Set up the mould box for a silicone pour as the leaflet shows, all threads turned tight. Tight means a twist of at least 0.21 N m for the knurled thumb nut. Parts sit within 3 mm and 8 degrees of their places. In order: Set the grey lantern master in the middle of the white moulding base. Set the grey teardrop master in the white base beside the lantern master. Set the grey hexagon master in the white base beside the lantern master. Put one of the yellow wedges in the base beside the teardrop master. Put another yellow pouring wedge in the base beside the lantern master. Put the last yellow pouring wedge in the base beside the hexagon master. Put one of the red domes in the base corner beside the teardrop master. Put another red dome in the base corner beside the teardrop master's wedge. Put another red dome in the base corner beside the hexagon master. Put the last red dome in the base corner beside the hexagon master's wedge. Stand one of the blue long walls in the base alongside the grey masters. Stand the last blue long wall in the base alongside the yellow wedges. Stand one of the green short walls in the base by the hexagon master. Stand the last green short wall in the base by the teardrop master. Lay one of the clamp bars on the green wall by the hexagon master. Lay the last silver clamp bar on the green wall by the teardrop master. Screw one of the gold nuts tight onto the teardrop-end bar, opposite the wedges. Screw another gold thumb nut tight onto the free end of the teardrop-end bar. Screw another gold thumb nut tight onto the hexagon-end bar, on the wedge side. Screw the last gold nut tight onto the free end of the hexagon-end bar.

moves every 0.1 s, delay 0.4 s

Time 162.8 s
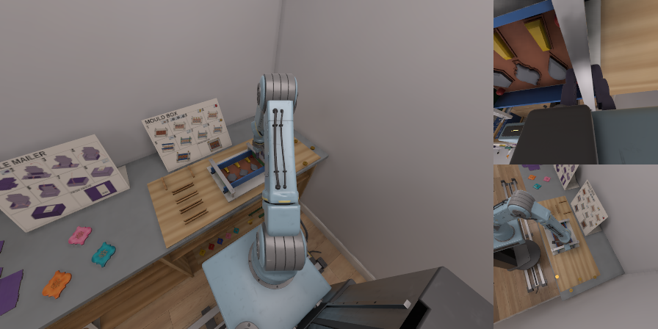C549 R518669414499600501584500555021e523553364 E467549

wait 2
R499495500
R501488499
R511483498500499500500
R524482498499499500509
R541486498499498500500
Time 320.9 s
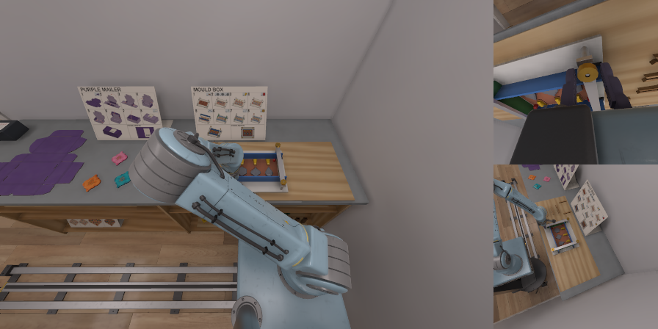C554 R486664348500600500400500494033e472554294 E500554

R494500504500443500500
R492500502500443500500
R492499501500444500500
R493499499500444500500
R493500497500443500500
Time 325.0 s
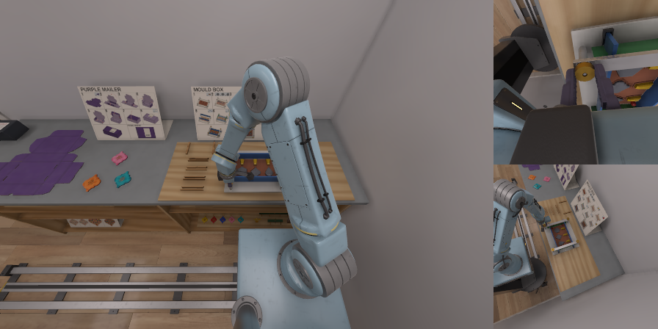C554 R483664344500600500492500600025e514540325 E500554

R498500505500555500500
R499500506500554500500
R500500506500555500500
R502500506500555500500
R503500506499555500500
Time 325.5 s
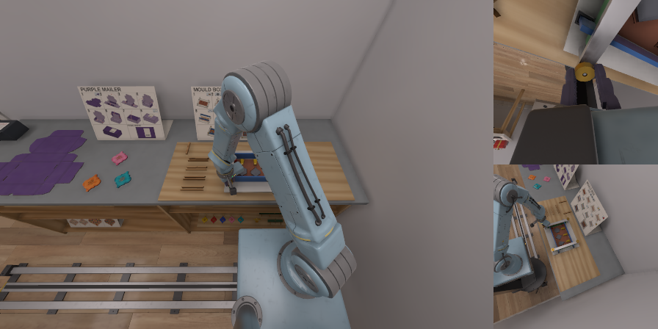C554 R480664346500600500582500558025e505540319 E500554

R504500505499555500500
R505500504500554500500
R506500503500554499500
R507500502499555499500
R507500501499553500500
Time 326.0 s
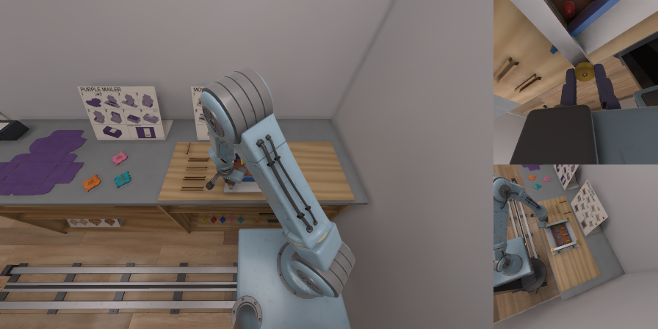C554 R480664349499600500586501449025e498541314 E500554

R507500499500554500500
R507500498499555499500
R506500497499555499500
R506500496500554500500
R505500495500552500500
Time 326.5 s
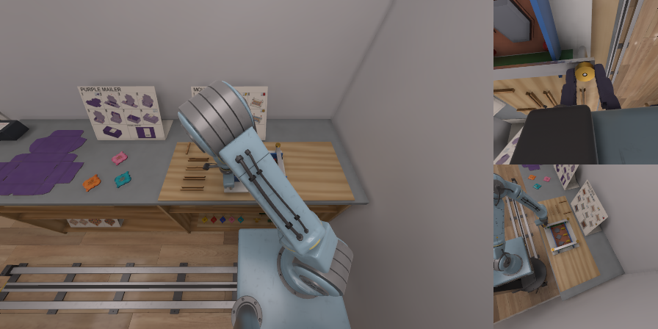C554 R482664351499600501511501401025e489544308 E500554

R503500495500543500500
R502500496500530500500
R501500497500516500500
hold
hold
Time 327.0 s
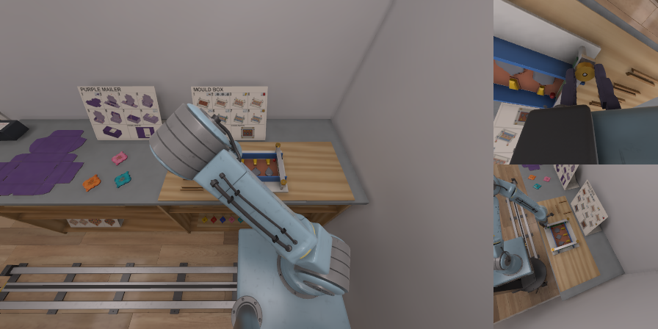C554 R485664349499600500415500448025e479549300 E500554

R501500499499501500510
R501500499499501500509
hold
hold
hold
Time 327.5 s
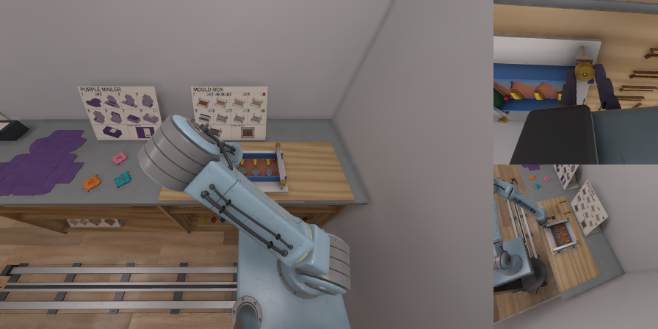C554 R485664349499600501404500473025e476551297 E500554

hold
R501494500
R501486500500498500500
R501475500500489500500
R502464499500478500500
R505453495500465500500
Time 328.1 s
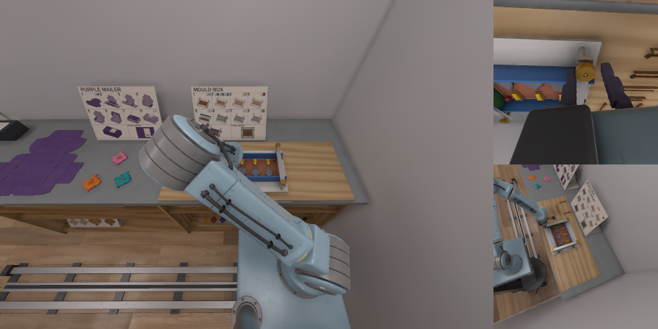C554 R486663348499600500403499474034e476551297 E500554

R509449489500455500500
R517460477500453500500
R523478468500458499500
R521491470500469499500
R515498478500482500500
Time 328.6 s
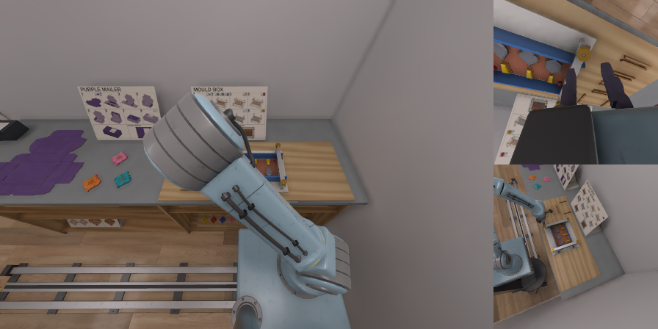C554 R487648347499600500417499445034e486538291 E500554

R507501489500492500500
R502500497
R500500500
hold
hold
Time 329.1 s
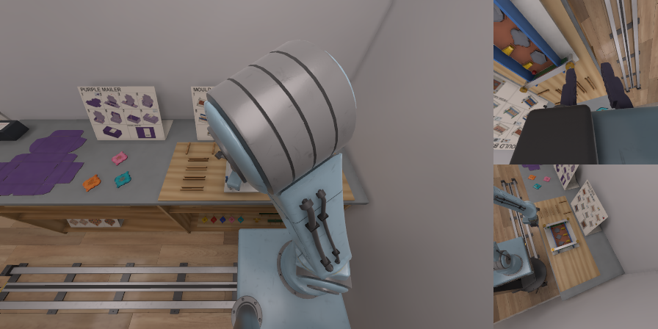C554 R497636334499600500469500405034e508523282 E500554

hold
hold
hold
hold
hold
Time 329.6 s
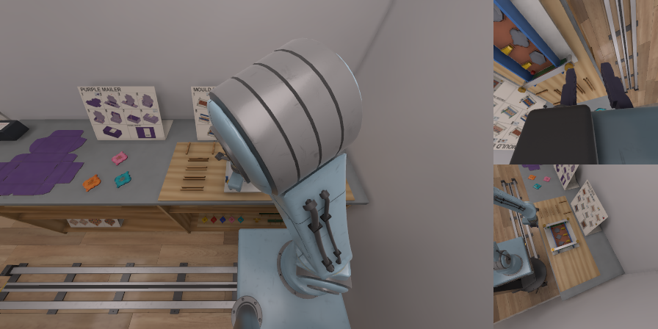C554 R497636333499600500470500405034e509523282 E500554

hold
hold
hold
hold
hold
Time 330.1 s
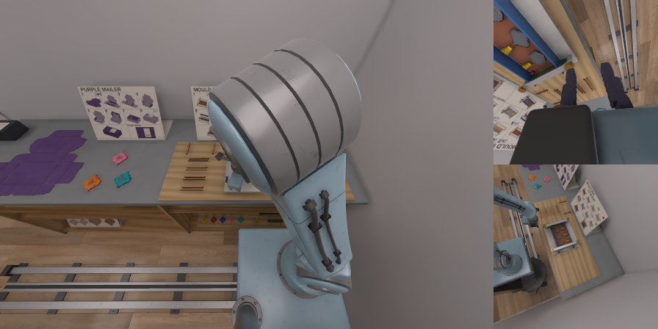C554 R497636333499600500470500405034e509523282 E500554

done
